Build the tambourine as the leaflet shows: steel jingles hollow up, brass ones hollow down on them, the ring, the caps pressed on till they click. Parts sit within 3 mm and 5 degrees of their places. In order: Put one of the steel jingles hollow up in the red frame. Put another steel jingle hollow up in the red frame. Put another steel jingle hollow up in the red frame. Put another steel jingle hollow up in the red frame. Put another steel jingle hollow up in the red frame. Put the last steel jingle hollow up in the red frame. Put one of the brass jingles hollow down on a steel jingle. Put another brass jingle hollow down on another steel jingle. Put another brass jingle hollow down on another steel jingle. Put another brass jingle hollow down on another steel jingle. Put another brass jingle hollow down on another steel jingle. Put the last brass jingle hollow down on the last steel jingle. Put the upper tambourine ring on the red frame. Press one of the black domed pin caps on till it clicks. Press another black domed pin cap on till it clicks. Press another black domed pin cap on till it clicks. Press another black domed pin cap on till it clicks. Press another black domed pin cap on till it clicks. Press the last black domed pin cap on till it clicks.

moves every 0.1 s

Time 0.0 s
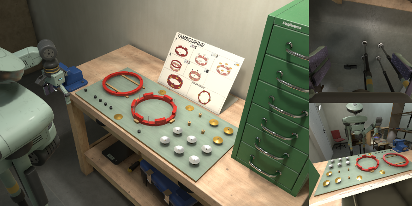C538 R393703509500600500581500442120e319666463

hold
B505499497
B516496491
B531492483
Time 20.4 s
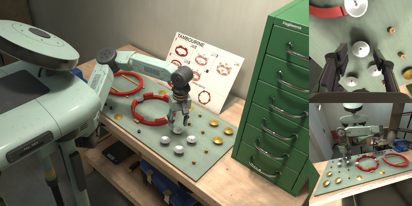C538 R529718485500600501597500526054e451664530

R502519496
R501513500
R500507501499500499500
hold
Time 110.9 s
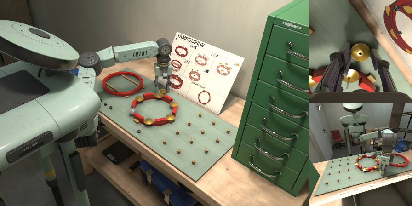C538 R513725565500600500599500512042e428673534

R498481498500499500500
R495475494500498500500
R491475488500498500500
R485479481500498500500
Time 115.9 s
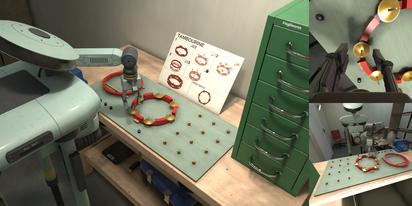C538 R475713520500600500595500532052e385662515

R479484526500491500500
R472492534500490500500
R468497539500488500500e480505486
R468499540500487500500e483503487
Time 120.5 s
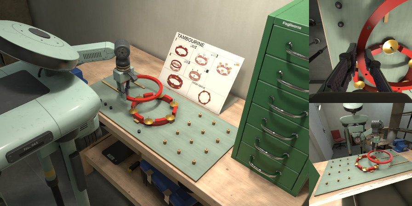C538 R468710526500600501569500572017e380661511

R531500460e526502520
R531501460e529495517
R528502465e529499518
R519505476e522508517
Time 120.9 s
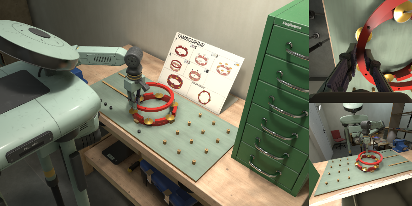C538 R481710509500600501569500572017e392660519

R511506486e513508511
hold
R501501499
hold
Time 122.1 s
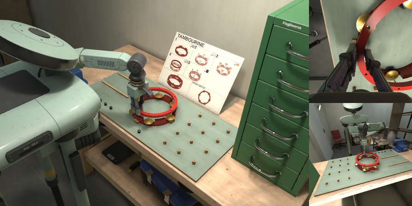C538 R484714505501600501569499572017e395663522

R500505500
R500505500
R500505500
R500505500
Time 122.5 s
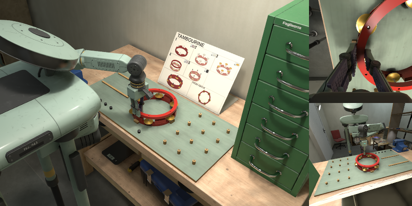C538 R484717505501600501569499572017e395664522

R500505500
R500504500
R500504500
R500504500
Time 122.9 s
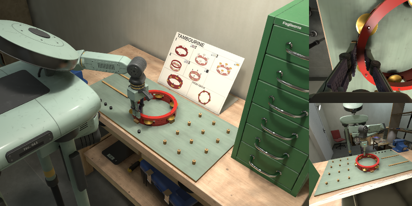C538 R484719505501600501569499572017e395665523

hold
R500500500
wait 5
R500500500500500500510
hold
hold
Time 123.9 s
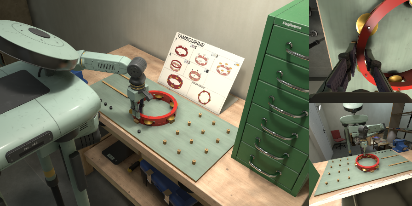C538 R484719505501600501569499572022e395665523

hold
hold
R500493500
R499485500
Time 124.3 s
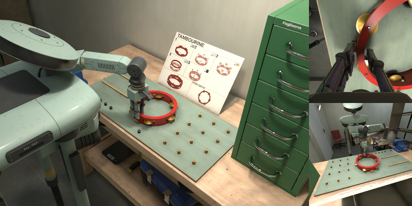C538 R484718505501600501569499572027e395665523

R492480504
R483481511
R472487518
R462495523
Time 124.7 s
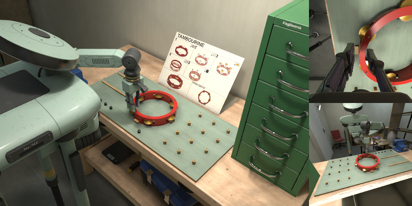C538 R477710510501600501569499572027e388666519

R457500526500500501500
R457502527e462508472
R460506525e465502469
R465510521500500501500e472503473
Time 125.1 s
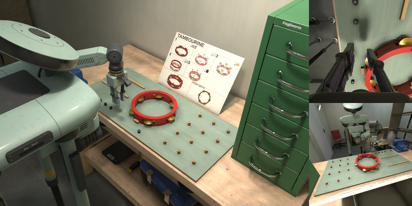C538 R458711521501600500569499572027e371671508

R472517518e479499476
R479522513e484502482
R487522507e490508491
R494520504
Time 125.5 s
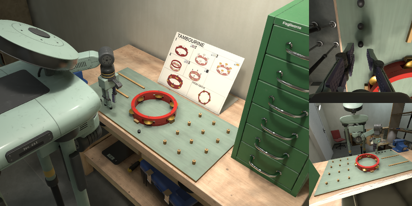C538 R448720526501600500569500572027e363674500

R498513502
hold
hold
R500503501
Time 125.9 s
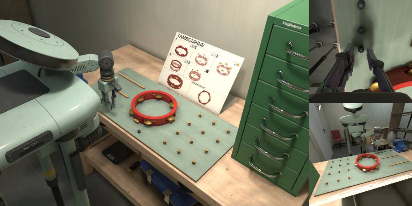C538 R448723527500600500569500572027e363675500

R500506503
R500508502
R500508501
R500506500
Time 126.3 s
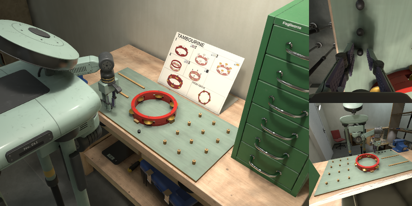C538 R448726528500600500569500572027e362677500

R500504500
R500503500
hold
hold
R500500500500500500473
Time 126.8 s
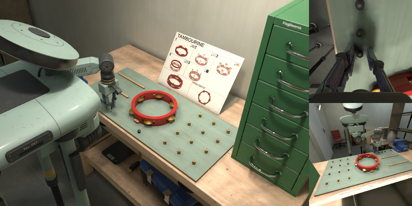C538 R448727528500600500569500572027e362678500

hold
hold
hold
hold
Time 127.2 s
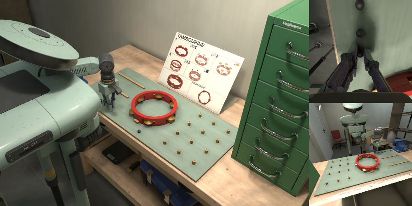C538 R448727528500600500569500572013e362678500

hold
R500498500
R500490499
R501481499
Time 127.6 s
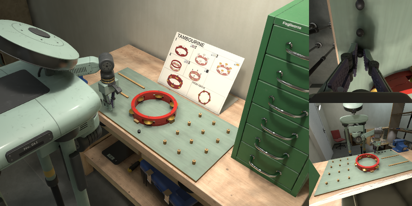C538 R448726528500600500569500572012e362677500

R504475497
R509473495
R516476490
R524480486
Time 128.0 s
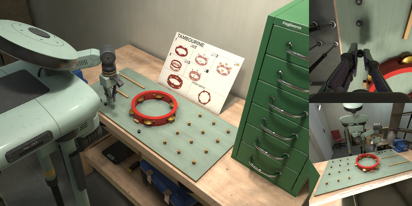C538 R452714525500600501569500572012e366670502

R532486481
R538491477
R541496475
R543499474e539492527
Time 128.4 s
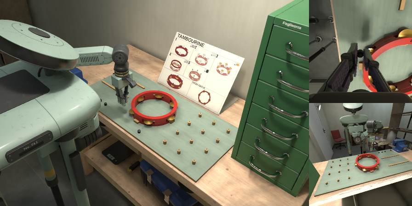C538 R468710516499600501569500572012e379661510

R544500473e544498530
R544500473e548502530
R542501474e549501526
R538502477e548507523
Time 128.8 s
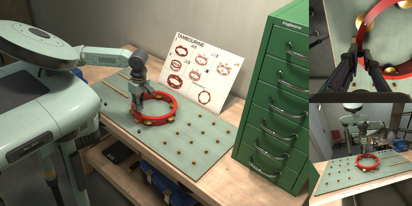C538 R487710504499600501569500572012e400660523

R529505482e537508517
R517508489
R507505496
hold
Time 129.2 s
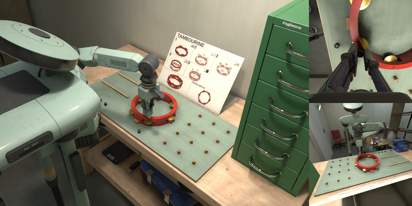C538 R496712499500600501569500572012e411662528

hold
R501502500
R501504499
R501505500
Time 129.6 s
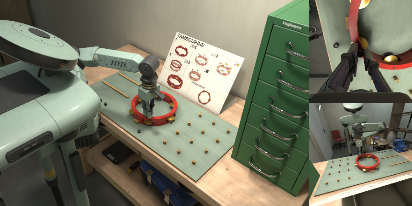C538 R496713499500600500569500572012e411662528

R500506500
R500506500
R500509500
R500512500
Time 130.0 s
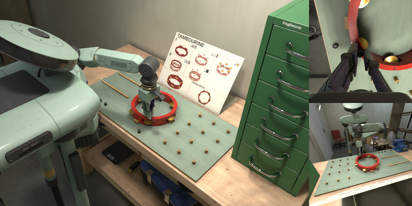C538 R497714499500600501569499572012e411663528

R500513500
R500512501
R500510501
R500507501
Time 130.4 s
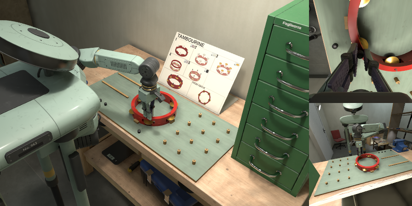C538 R497715499500600501569499572012e412663528

R499504501
hold
hold
R500507501
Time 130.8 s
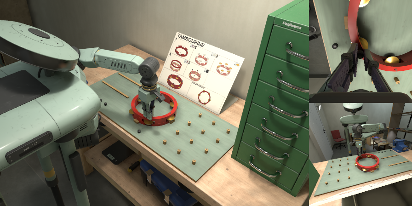C538 R497715499501600500569499572012e411663528

R500510501
R499512501
R499514501
R499514501
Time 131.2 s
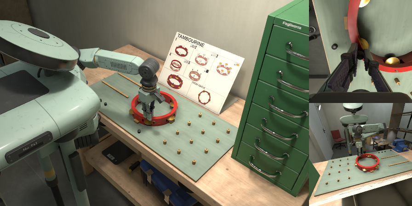C538 R497716499500600501569499572012e411663528

hold
R500506501
R500502501
R500500501
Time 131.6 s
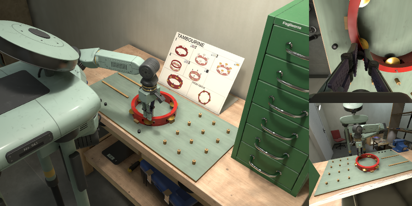C538 R497716499500600500569500572012e412663528

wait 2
R499501500
R499499500
R499491502
R497484506
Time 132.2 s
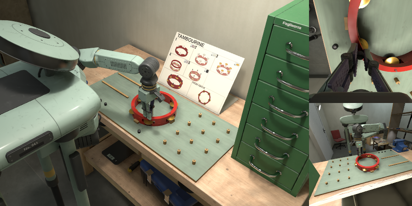C538 R496714499500600500569500572012e411663528

R489487519
R481493534
R475499544
R473501548
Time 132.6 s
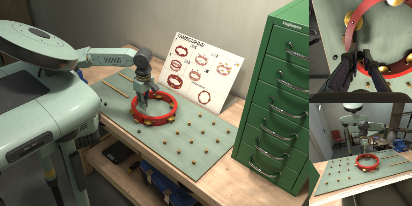C538 R489710512501600500569500572012e401667526

R472502548
R473503547e473503488
R473503548e475495485
R473503549e480499488
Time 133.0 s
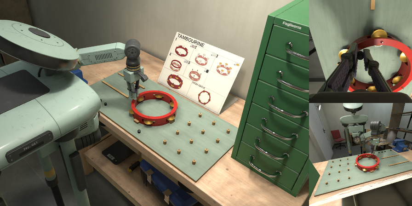C538 R476711533500600499569500572012e389670521

R474507545
R477512541
R483518532e491500494
R487523524e493496494
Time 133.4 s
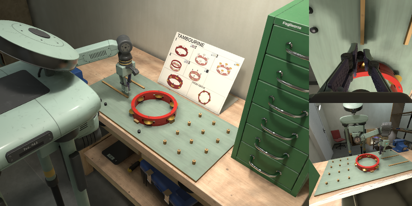C538 R466716551500600499569500572012e383673519

R492523514e495502497
R497520506
R499512502
hold
